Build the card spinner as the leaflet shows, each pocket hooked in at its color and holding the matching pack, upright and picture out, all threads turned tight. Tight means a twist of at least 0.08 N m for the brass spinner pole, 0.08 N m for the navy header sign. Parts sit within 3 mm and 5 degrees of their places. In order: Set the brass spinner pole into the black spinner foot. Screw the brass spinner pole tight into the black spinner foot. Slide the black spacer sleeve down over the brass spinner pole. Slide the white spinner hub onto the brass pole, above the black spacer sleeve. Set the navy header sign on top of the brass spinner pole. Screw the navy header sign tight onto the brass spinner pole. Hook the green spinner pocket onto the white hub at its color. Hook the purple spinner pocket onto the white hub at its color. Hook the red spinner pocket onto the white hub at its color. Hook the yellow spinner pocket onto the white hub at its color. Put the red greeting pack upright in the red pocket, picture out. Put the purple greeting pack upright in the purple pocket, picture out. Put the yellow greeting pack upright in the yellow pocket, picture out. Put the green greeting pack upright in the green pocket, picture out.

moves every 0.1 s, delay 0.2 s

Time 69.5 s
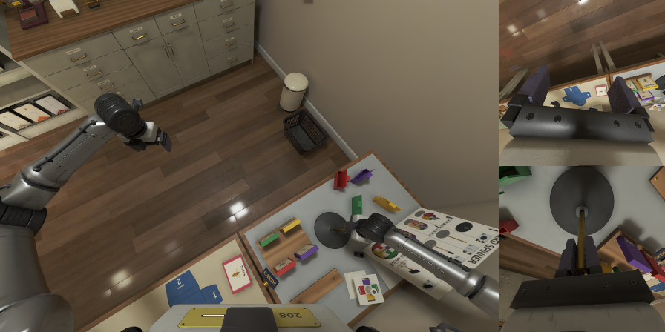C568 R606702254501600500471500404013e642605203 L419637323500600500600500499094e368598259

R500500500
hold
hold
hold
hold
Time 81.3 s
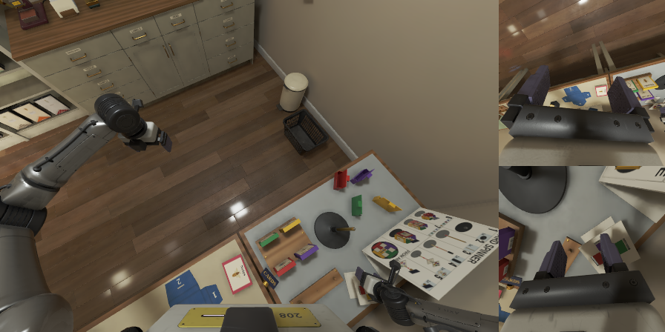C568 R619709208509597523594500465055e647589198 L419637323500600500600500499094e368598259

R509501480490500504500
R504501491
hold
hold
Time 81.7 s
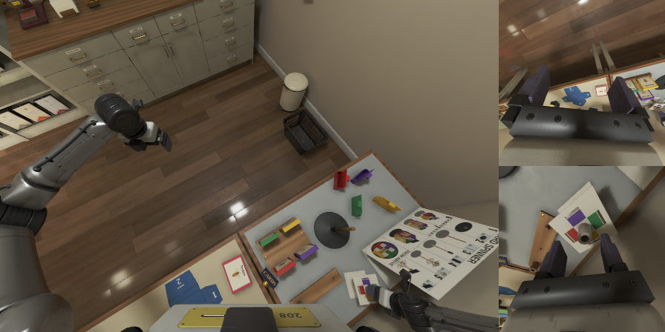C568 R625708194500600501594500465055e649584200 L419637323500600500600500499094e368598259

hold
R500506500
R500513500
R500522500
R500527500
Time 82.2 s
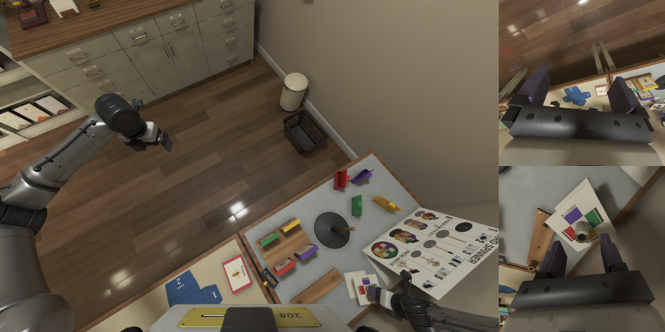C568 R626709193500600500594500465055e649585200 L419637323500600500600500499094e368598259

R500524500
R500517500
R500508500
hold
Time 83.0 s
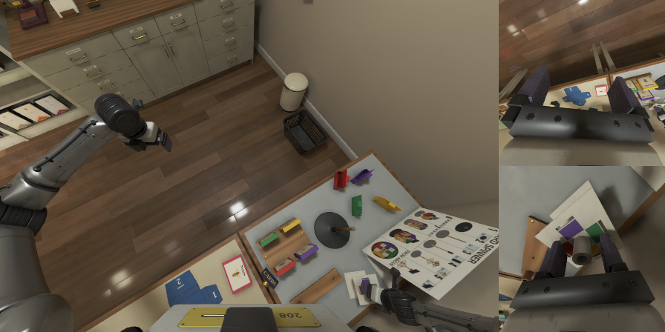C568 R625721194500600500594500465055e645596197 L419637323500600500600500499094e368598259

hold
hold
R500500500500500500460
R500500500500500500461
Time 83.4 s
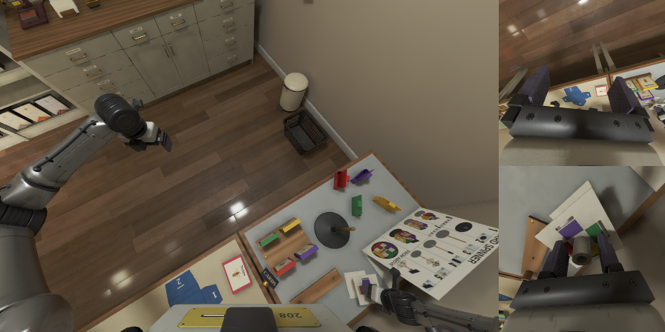C568 R626721194500600500594500465043e645596197 L419637323500600500600500499094e368598259

hold
hold
hold
hold
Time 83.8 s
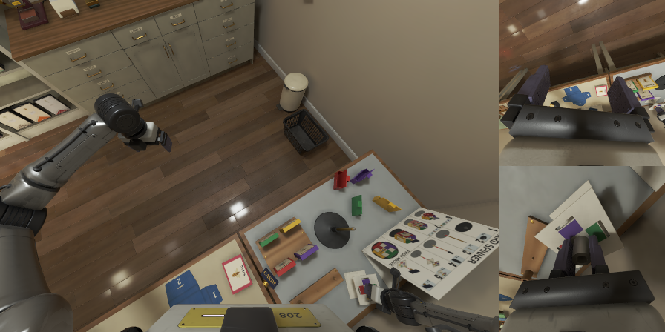C568 R625721194500600500594500465024e645596197 L419637323500600500600500499094e368598259

hold
R500496500
R500490501
R500481504500501500500
R498472508500503500500
R495461515500505500500
R492454523500507500500
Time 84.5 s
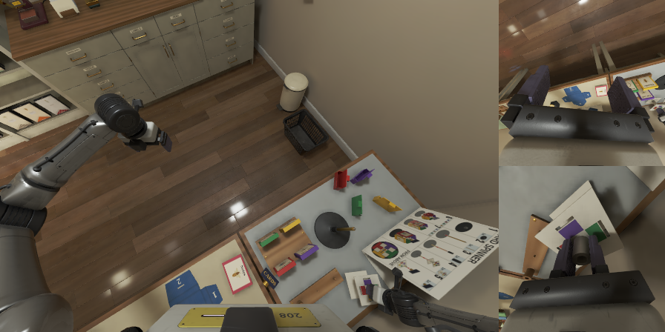C568 R625717194500600500593500464024e647592198 L419637323500600500600500499094e368598259

R490450531500510500500
R489448535500511500500
R488447536500512500500
R487447536500512501500
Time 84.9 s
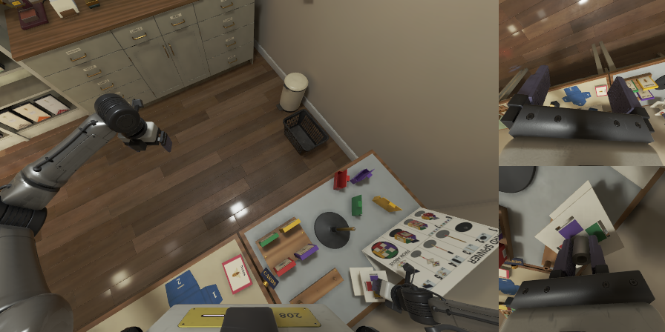C568 R623699203501600500589500455024e650576205 L419637323500600500600500499094e368598259

R487448536500512501500e497453514
R487449537500512500500e495454511
R487455539500513500500
R485463543501514500500
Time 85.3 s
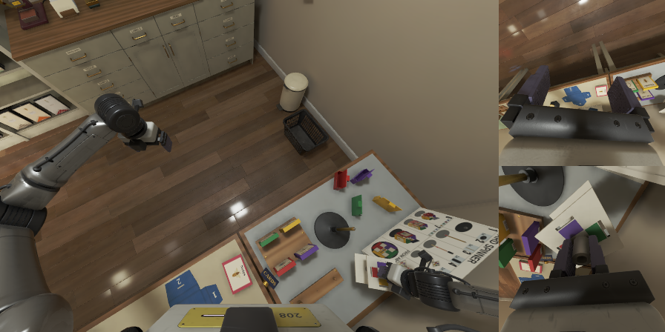C568 R618677218500600500580500440024e651556212 L419637323500600500600500499094e368598259

R484475549501516500500
R482485552500517500500
R483495548500516501500
R486501540500513501500
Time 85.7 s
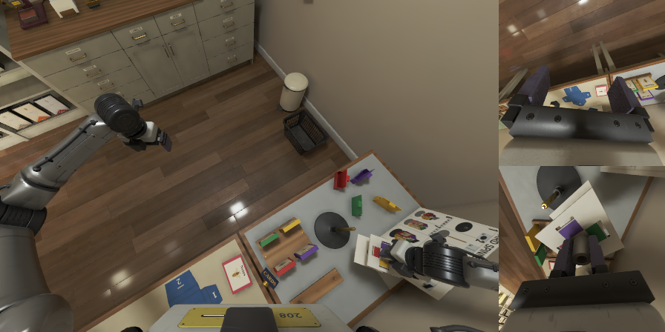C568 R612661236501600500566499425024e649545216 L419637323500600500600500499094e368598259

R491504527501509500500
R494503516501506500500
R498502507
hold
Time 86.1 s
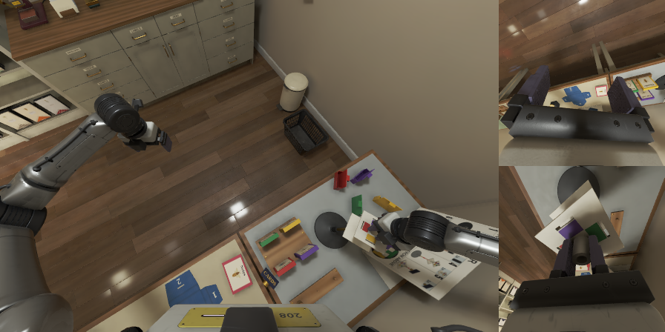C568 R606661252500600500551500414024e651557214 L419637323500600500600500499094e368598259

hold
hold
R500503500
R500507500
R500512500
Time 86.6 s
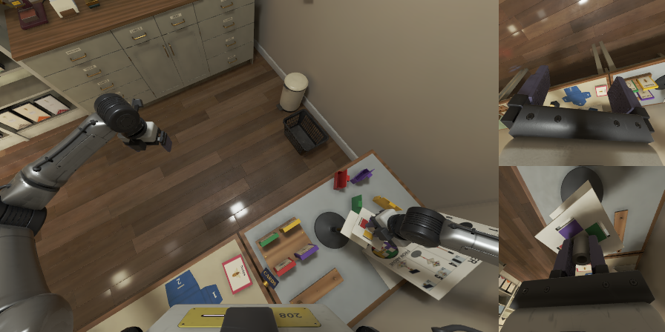C568 R606661254500600500549500413024e651560213 L419637323500600500600500499094e368598259

R501516500
R501521500
R500525500
R500534500
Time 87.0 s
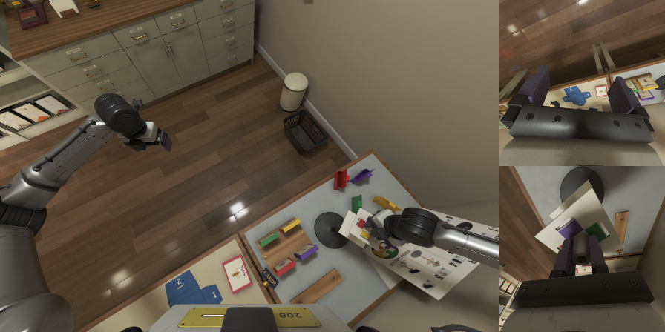C568 R606666254500600500549500413024e651566212 L419637323500600500600500499094e368598259

R500543500
R499550499
R499549499
R500544500
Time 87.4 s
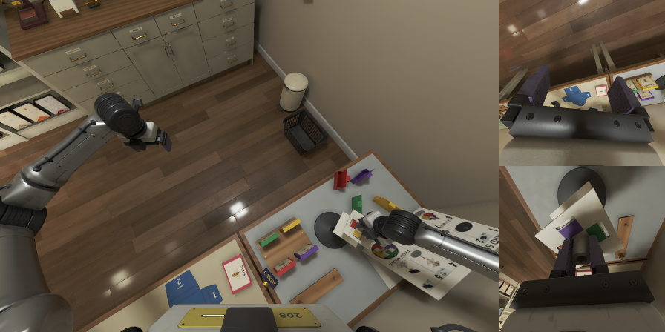C568 R606680254500600500549500413024e650582209 L419637323500600500600500499094e368598259

R501536501
R501525500
R500515500
R500506500
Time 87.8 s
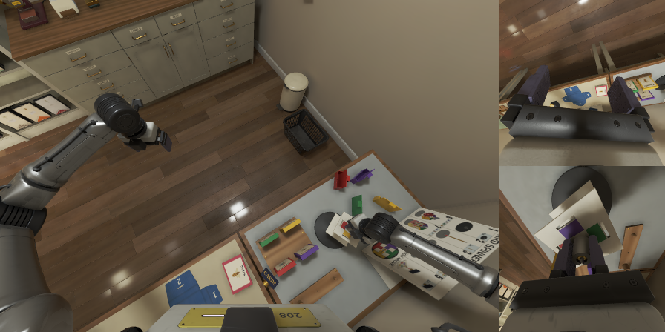C568 R606699254500600500549500413024e644599205 L419637323500600500600500499094e368598259

R500502500
hold
hold
R500501500500500499518
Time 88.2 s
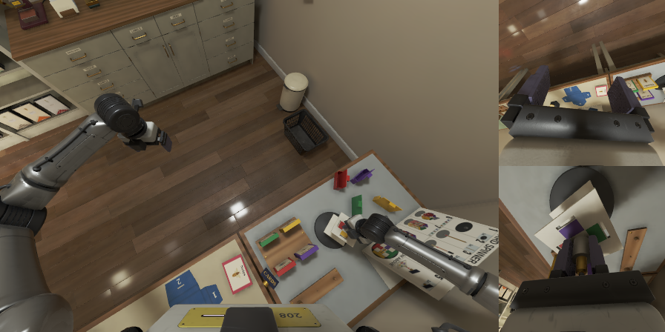C568 R606703254500600500549500413024e643603205 L419637323500600500600500499094e368598259

hold
hold
R501501500500500500500
hold
hold
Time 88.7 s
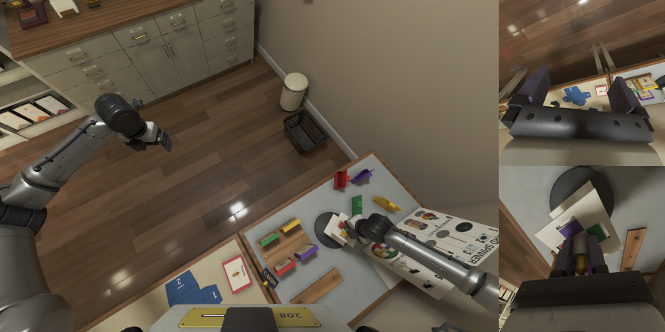C568 R606703254500600500549500413024e643603205 L419637323500600500600500499094e368598259

hold
hold
R500499500
hold
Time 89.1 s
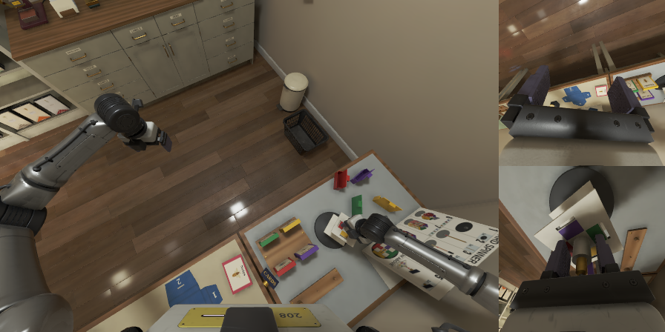C568 R606703254500600500549500413042e643603205 L419637323500600500600500499094e368598259

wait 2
R500496500
R500491500
R500484500
R500477500
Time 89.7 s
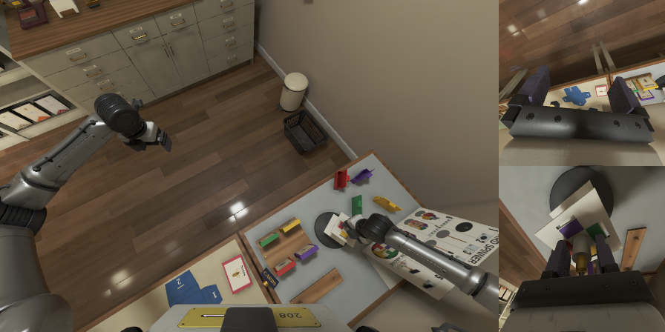C568 R606702254501600500549500413042e643603205 L419637323500600500600500499094e368598259

R498470499
R493468496500499500508
R483473489499499501500
R473482482499498502500
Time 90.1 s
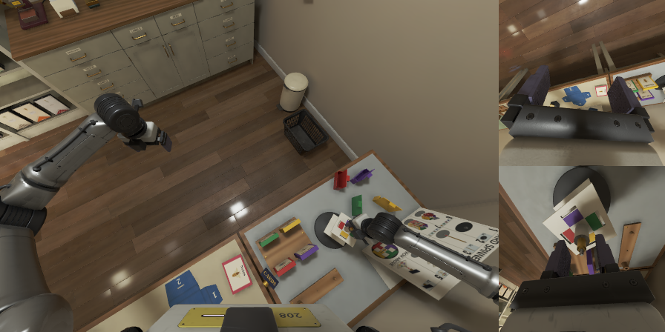C568 R605691254501600500549500413042e646595206 L419637323500600500600500499094e368598259

R461495474499497503500
R453505468498497503500
R448512465498496503500
R447515464498496503500
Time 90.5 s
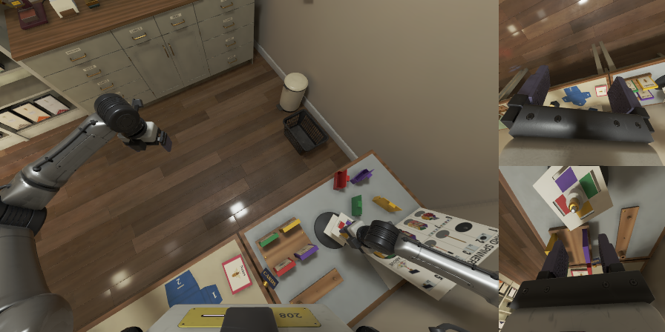C568 R593686246498600499552500415050e647592205 L419637323500600500600500499094e368598259

R447516464498496503500
R447515464498496503500
R447515464497496503500
R447516464497496503500
